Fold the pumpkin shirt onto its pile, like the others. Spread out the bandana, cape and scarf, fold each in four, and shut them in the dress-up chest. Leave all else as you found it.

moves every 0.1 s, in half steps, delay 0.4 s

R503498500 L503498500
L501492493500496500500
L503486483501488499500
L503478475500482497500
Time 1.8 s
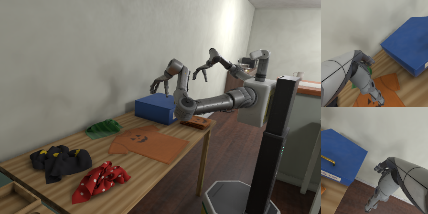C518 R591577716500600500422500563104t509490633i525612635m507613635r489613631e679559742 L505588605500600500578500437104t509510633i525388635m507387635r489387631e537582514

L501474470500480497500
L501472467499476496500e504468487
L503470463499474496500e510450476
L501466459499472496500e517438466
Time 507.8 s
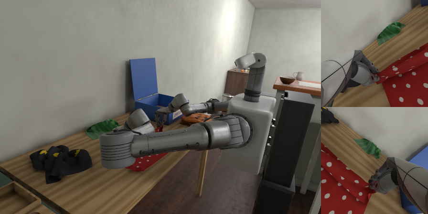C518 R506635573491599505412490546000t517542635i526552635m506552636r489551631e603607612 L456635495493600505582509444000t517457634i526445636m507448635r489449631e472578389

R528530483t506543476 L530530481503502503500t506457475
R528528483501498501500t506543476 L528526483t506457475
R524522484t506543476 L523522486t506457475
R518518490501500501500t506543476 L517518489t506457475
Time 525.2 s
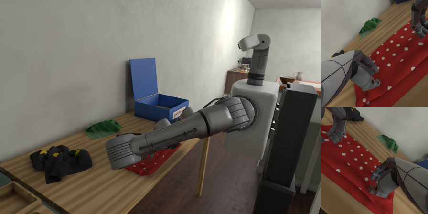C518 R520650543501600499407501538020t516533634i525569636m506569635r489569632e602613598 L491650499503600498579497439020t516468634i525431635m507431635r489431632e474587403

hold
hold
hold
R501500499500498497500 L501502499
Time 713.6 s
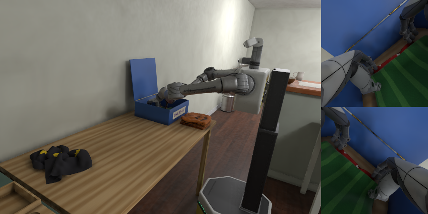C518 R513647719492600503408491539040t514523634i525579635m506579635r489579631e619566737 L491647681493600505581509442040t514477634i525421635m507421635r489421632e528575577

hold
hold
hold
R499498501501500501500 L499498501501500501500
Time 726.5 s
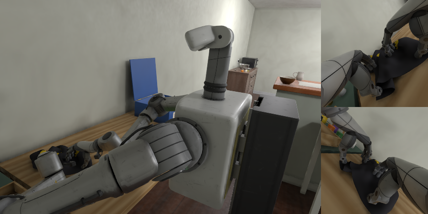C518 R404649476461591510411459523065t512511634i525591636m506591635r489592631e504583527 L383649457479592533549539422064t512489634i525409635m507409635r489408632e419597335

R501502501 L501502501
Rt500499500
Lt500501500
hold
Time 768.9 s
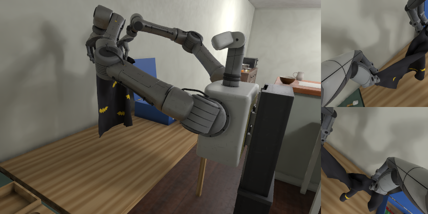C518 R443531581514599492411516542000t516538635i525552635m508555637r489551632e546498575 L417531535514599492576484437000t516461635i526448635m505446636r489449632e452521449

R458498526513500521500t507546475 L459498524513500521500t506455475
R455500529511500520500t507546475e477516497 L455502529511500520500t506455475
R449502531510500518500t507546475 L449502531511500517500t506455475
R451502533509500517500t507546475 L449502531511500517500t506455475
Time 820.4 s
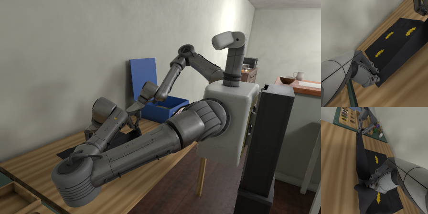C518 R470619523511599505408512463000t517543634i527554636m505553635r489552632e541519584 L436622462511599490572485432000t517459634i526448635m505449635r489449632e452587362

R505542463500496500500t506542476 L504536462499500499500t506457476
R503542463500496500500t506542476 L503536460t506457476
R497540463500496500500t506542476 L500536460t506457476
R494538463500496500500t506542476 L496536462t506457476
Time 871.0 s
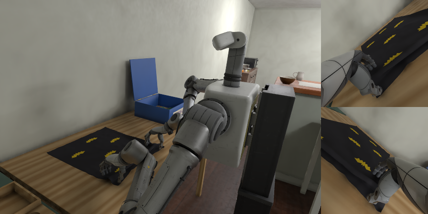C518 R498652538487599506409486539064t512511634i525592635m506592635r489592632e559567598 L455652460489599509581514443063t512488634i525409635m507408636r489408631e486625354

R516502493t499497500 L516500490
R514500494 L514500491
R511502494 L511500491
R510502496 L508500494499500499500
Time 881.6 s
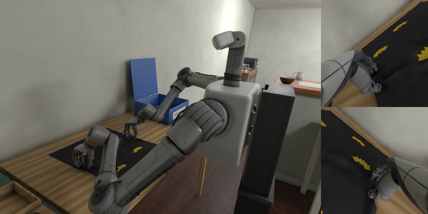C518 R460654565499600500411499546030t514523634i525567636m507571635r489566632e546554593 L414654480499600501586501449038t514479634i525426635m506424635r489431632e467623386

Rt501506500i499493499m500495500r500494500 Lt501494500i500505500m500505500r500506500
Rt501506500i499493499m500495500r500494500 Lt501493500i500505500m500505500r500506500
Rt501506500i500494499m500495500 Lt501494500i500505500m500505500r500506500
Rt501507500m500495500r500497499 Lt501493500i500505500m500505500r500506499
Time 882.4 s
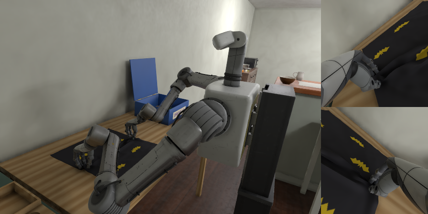C518 R460654565499600500411499546006t516534635i525552635m507559635r489552632e546554593 L414654480500600500586501449019t515471635i525437636m506435635r489446632e466623386

Rt503529489i495486494m499493496 Lt501496499i500507498m500505499
Rt506543478i493478488m499489493 L501506499m500506500
Rt507546475i494475487m499487493 Lm500505500
Rt507546475i496474486m498488493 Lt501497500i499501500m500503500
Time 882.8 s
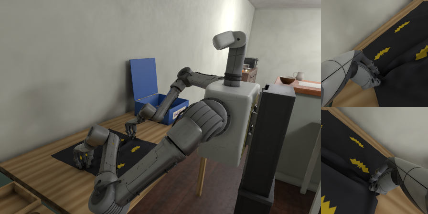C518 R460654564499600500411499546000t516537636i526553635m507553636r489551631e545554593 L414654480500600500586501449008t516466635i525443636m506441636r489449631e466623386

Rt506545475i493475486 Lt502481494i497508497m500503497
Rt506545475i492476487 Lt504465486i494517493m499508495
Rt506544476i492476487 Lt506455476i493524487m499512492
Rt506544476 Lt506456477i492523488m499513493
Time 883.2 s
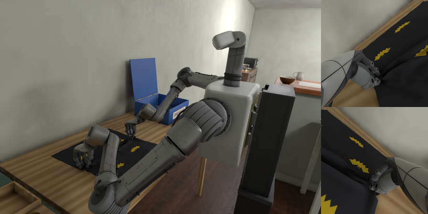C518 R460654565499600500411499546000t517540635i525552635m506552635r489551631e545554593 L414654480499600501586501449003t516466635i526447635m506446636r489449631e466623386

Rt506544476 Lt506456477
Rt506544476 Lt506456477m501513493
Rt506544476 Lt506456477
Rt506544476 Lt506456477i493524487m502513493
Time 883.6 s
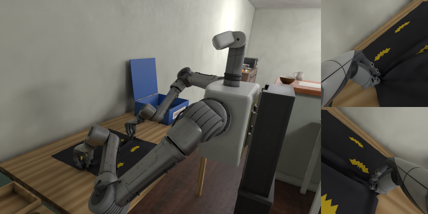C518 R460654565499600500411499546000t517540635i526552635m505552635r489551631e545554593 L414654480499600501586501449000t516463634i526448635m505445635r489449631e467623386

Rt506544476 Lt506455477i492524487m498514493
Rt506544476 Lt506455477
Rt506544476 Lt506455477m502514493
Rt506544476 Lt506455476m499515492
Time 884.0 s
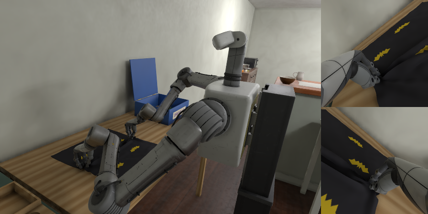C518 R460654565499600500411499546000t517540635i526552635m505552635r489551631e546554593 L414654480499600501586501449000t516462634i525447635m508445635r489449631e467623385

Rt506544476 Lt506455476
Rt506544476 Lt506455476
Rt506544476 Lt506455476
Rt506544476 Lt506455476
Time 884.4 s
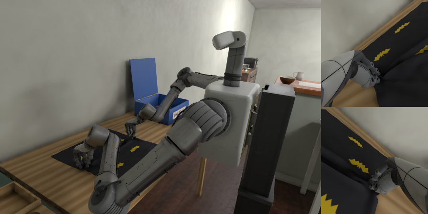C518 R460654565499600500411499546000t517540635i526552635m505552635r489551631e546554593 L414654480499600501586501449000t516462635i526447635m505445636r489449631e467623385

Rt506544476 Lt506455476
Rt506544476 Lt506455476
Rt506544476 Lt506455476
Rt506544476 Lt506455476
Rt506544476 Lt506455476
Rt506544476 L501506499t506455476
Rt506544476 Lt506455476
Rt506544476 Lt506455476
R503506500t506544476 Lt506455476
Rt506544476 Lt506455476
Rt506544476 Lt506455476
Rt506544476 L503508500t506455476
Rt506544476 Lt506455476
Rt506544476 Lt506455476
Rt506544476 Lt506455476
Rt506544476 Lt506455476
Rt506544476 Lt506455476
Rt506544476 Lt506455476
Rt506544476 Lt506455476
Rt506544476 Lt506455476
Rt506544476 Lt506455476
Rt506544476 Lt506455476
Rt506544476 Lt506455476
R503502500t506544476 L501502499t506455476
R503492500501500499500t506544476 L501494499t506455476
R501480501t506544476 L501482499t506455476
R500468500501498499500t506544476 L501468499t506455476
R501458499t506544476 L501458499499500499500t506455476
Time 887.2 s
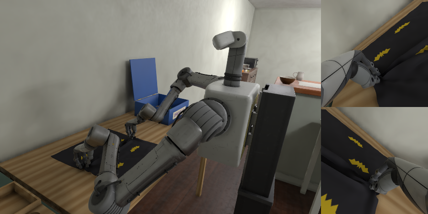C518 R460654565499600500411499546000t517540635i526552635m505552635r489551631e546554593 L414654480499600501586501449000t516462635i526447635m507446636r489449631e467623386

R503454497t506544476 L501454499t506455476
R501452501500498497500t506544476e499460496 L500452500t506455476
R499454501t506544476e497458494 L499454501t506455476
R497452503500500500500t506544476e501462496 L496454501t506455476
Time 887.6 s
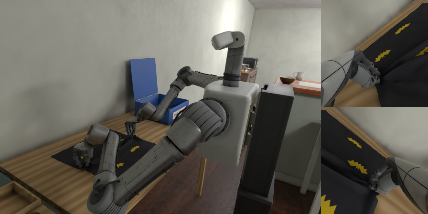C518 R459651565500600500411500545000t517540635i526553635m505552635r489551631e546551593 L414651480500600501586501449000t516462635i526447635m507445636r489449631e466622386

R496454504t506544476e501466496 L494454503t506455476
R494454506t506544476 L493452504t506455476
R492454506t506544476 L490452504t506455476
R489454506t506544476 L487454507500502500500t506455476e475470514
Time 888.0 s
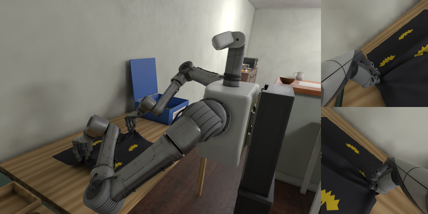C518 R459641565501600500410500544000t517541635i526553635m505552635r489551631e547543593 L414641480500600500586500449000t516462635i526447635m507445636r489449631e462618387

R487454507t506544476 L486456509t506455476
R489454509t506544476 L486454509t506455476
R489454509500502500500t506544476 L486454509t506455476
R489456509t506544476 L486454506t506455476
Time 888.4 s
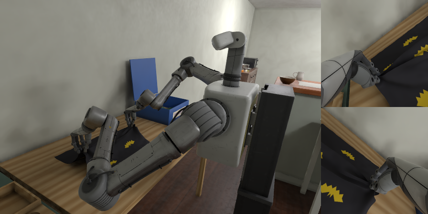C518 R458632566500600500410500544000t517541635i526553635m505552635r489551631e548536593 L412632481500600500586500449000t516462635i526447635m507445636r489449631e458614389

R487454507t506544476e493468487 L487456507t506455476
R489456506t506544476e493468487 L487456507t506455476
R489454506501500501500t506544476e494474489 L486456509t506455476
R489456509t506544476e496478490 L484456507501500501500t506455476
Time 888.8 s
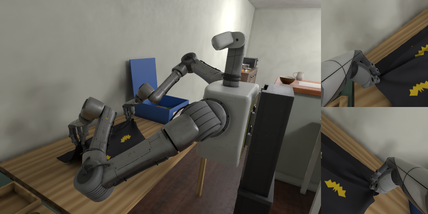C518 R455623568500600500411500545000t517541635i526553635m505552635r489551631e549529591 L408623483500600500586500449000t516462635i526447635m507445636r489449631e453608392

R486458509501500501500t506544476e496478490 L484456510t506455476
R486456509t506544476e494478489 L484456510500502503500t506455476
R486456509501502501500t506544476e494480489 L484458510500502503500t506455476
R484456510501502501500t506544476e494482489 L484456510t506455476
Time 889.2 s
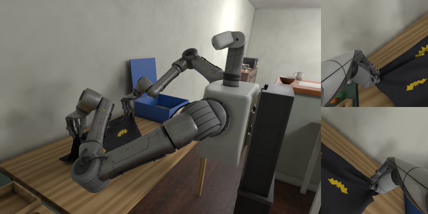C518 R452613570500600500411500545000t517541635i526553635m505552635r489551631e550523590 L405614485500600500586500449000t516462635i526447635m507445636r489449631e450603396

R483458509503500503500t506544476e493480487 L484456510503500503500t506455476
R484460510t506544476e491484489 L483458511t506455476
R486462509t506544476e493486490 L484462510t506455476
R487468507t506544476e491490492 L487470507t506455476
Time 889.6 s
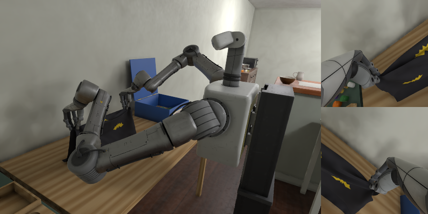C518 R449605572499600501411499546000t517541635i526553635m505552635r489551631e550518588 L401605487499600500585501448000t516462635i526447635m507445636r489449631e447597399

R490474504t506544476e491492492 L490474507t506455476
R494482503501500501500t506544476e491496494 L493482504501500501500t506455476
Rt506544476 Lt506455476
Rt506544476 Lt506455476
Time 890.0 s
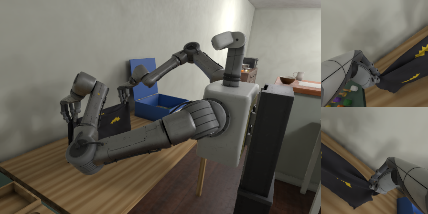C518 R445597574498600502411498546000t517541635i526553635m505552635r489551631e550513586 L397597490498600501585502448000t516462635i526447635m507445636r489449631e444592403

Rt506544476 Lt506455476
Rt506544476 Lt506455476
Rt506544476 Lt506455476
Rt506544476 Lt506455476
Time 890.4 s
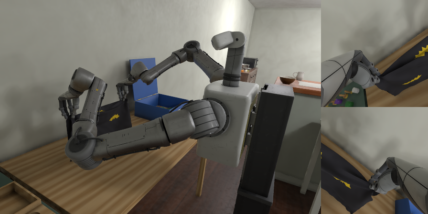C518 R443593575498600502411497546000t517541635i526553635m505552635r489551631e549512585 L396593491498600502585503448000t516462635i526447635m507445636r489449631e443589405

Rt506544476 Lt506455476
Rt506544476 Lt506455476
Rt506544476 Lt506455476
Rt506544476 Lt506455476
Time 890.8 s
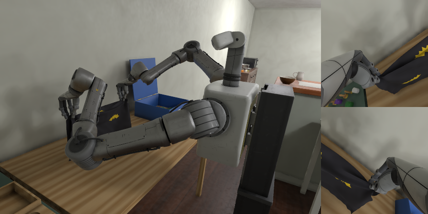C518 R443593575498600502411497546000t517541635i526553635m505552635r489551631e549512585 L396593491497600502585503448000t516462635i526447635m507445636r489449631e443590405

Rt506544476 Lt506455476
Rt506544476 Lt506455476
Rt506544476 Lt506455476
Rt506544476 Lt506455476
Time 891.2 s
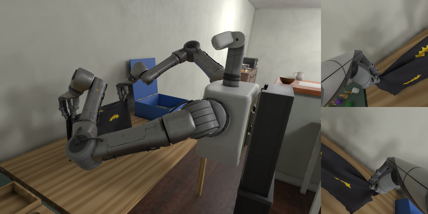C518 R443593575498600502411497546000t517541635i526553635m505552635r489551631e549512585 L396593491497600502585503448000t516462635i526447635m507445636r489449631e443590405

Rt506544476 Lt506455476
Rt506544476 Lt506455476
Rt506544476 Lt506455476
Rt506544476 Lt506455476
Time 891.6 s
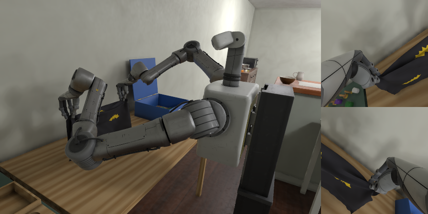C518 R443593575498600502411497546000t517541635i526553635m505552635r489551631e549512585 L396593491497600502585503448000t516462635i526447635m507445636r489449631e443590405

Rt506544476 Lt506455476
Rt506544476 Lt506455476
Rt506544476 Lt506455476
Rt506544476 Lt506455476
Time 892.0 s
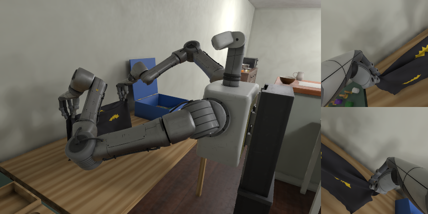C518 R443593575498600502411497546000t517541635i526553635m505552635r489551631e549512585 L396593491497600502585503448000t516462635i526447635m507445636r489449631e443590405

Rt506544476 Lt506455476
Rt506544476 Lt506455476
Rt506544476 Lt506455476
Rt506544476 Lt506455476
Rt506544476 Lt506455476
Rt506544476 Lt506455476
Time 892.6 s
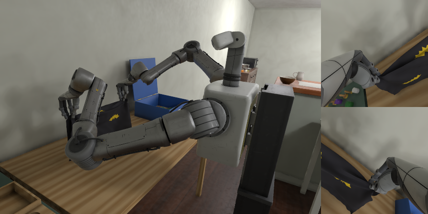C518 R443593575498600502411497546000t517541635i526553635m505552635r489551631e549512585 L396593491497600502585503448000t516462635i526447635m507445636r489449631e443590405

Rt506544476 Lt506455476
Rt506544476 Lt506455476
Rt506544476 Lt506455476
Rt506544476 Lt506455476
Rt506544476 Lt506455476
Rt506544476 Lt506455476
Rt506544476 Lt506455476
Rt506544476 Lt506455476
Rt506544476 Lt506455476
Rt506544476 Lt506455476
Rt506544476 Lt506455476
Rt506544476 Lt506455476
Rt506544476 Lt506455476
Rt506544476 Lt506455476
Rt506544476 Lt506455476
Rt506544476 Lt506455476
Rt506544476 Lt506455476
Rt506544476 Lt506455476
Rt506544476 Lt506455476
Rt506544476 Lt506455476
Rt506544476 Lt506455476
Rt506544476 Lt506455476
Rt506544476 Lt506455476
Rt506544476 Lt506455476
Rt506544476 Lt506455476
Rt506544476 Lt506455476
Rt506544476 Lt506455476
Rt506544476 Lt506455476
Rt506544476 Lt506455476
Rt506544476 Lt506455476
Rt506544476 Lt506455476
Rt506544476 Lt506455476
Rt506544476 Lt506455476
Rt506544476 Lt506455476
Rt506544476 Lt506455476
Rt506544476 Lt506455476
Rt506544476 Lt506455476
Rt506544476 Lt506455476
Rt506544476 Lt506455476
Rt506544476 Lt506455476
Rt506544476 Lt506455476
Rt506544476 Lt506455476
Rt506544476 Lt506455476
R506502497t506544476 L506500497t506455476
R511506494499500499500t506544476 L511506494499500499500t506455476
R517514491t506544476 L516514490t506455476
R520518489499502499500t506544476 L518518487499500499500t506455476
R523524486497502497500t506544476 L524524484497500497500t506455476
R527528484497500497500t506544476 L527526484t506455476
R530530484497500497500t506544476 L528528483497500497500t506455476
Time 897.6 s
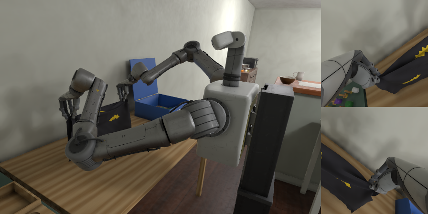C518 R444594575498600502411497546000t517541635i526553635m505552635r489551631e550512585 L396594491498600501585503448000t516462635i526447635m507445636r489449631e443590404

R530530484497500497500t506544476 L530530484499500496500t506455476
R530530484t506544476 L530530484499500496500t506455476
R530532481499500496500t506544476e499512504 L528530483t506455476
R528530483t506544476e497510503 L528530483497500497500t506455476
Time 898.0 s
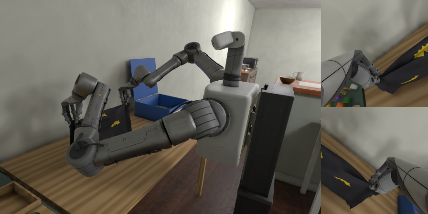C518 R448599572500600500411499546000t517541635i526553635m505552635r489551631e551514587 L401599488499600500585501448000t516462635i526447635m507445636r489449631e445594401

R528530483497500497500t506544476e499514504 L530530481t506455476
R530532484497500497500t506544476 L530530481499500496500t506455476
R531532483t506544476 L530530484499500496500t506455476
R530530484500500497500t506544476 L530530484t506455476
